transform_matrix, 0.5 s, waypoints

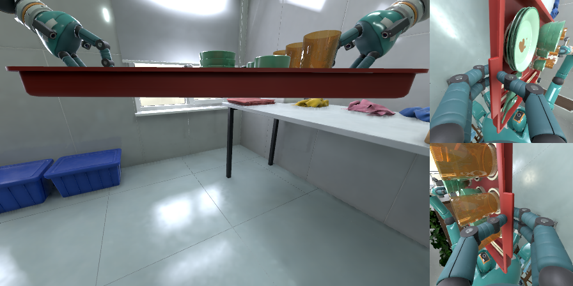R 586 -245 976, -1 78 -63, -1 -63 -78, 0, tips 0 2 141, 12 19 147, -12 19 147. L 597 236 977, 0 -77 -63, -1 -63 77, 1, tips 0 0 142, 12 -18 147, -12 -17 146. Base. Head 0 21. Camera 192 0 957, 94 0 -35, 0 -100 0
right matrix: 1.000 -0.013 -0.006 0.586 -0.004 -0.628 0.778 -0.245 -0.014 -0.778 -0.628 0.976; gripper: 0.000; thumb: 0.000 0.002 0.141; index: 0.012 0.019 0.147; middle: -0.012 0.019 0.147
left matrix: 1.000 -0.007 -0.002 0.597 -0.006 -0.634 -0.774 0.236 0.004 0.774 -0.634 0.977; gripper: 0.001; thumb: 0.000 0.000 0.142; index: 0.012 -0.018 0.147; middle: -0.012 -0.017 0.146
base: 0.000 0.000 0.000
head: -0.002 0.359

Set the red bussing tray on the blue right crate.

right matrix: 1.000 -0.011 -0.004 0.584 -0.004 -0.636 0.772 -0.246 -0.011 -0.772 -0.636 0.980; thumb: 0.000 0.014 0.135; index: 0.012 -0.012 0.130; middle: -0.012 -0.012 0.130
left matrix: 1.000 -0.012 0.002 0.595 -0.007 -0.644 -0.765 0.237 0.010 0.765 -0.644 0.980; gripper: 0.000; thumb: 0.000 -0.013 0.135; index: 0.012 0.015 0.127; middle: -0.012 0.013 0.129
base: 0.011 0.006 0.001
head: -0.003 0.359
